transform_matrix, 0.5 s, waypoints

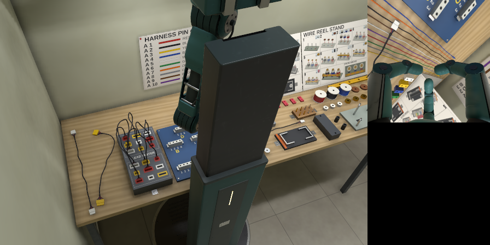R 193 -143 915, 40 5 -92, 91 12 40, 25, tips 0 -21 136, 18 10 136, -18 10 136. Base. Camera -630 386 1924, 61 -26 -75, -38 -93 2
matrix: -0.133 0.908 0.398 0.193 0.991 0.121 0.054 -0.143 0.001 0.401 -0.916 0.915; gripper: 0.025; thumb: 0.000 -0.021 0.136; index: 0.018 0.010 0.136; middle: -0.018 0.010 0.136
base: 0.000 0.000 0.000

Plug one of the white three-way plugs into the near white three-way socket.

matrix: 0.382 0.913 0.143 0.143 0.918 -0.358 -0.169 -0.150 -0.103 0.196 -0.975 0.862; middle: -0.018 0.011 0.136
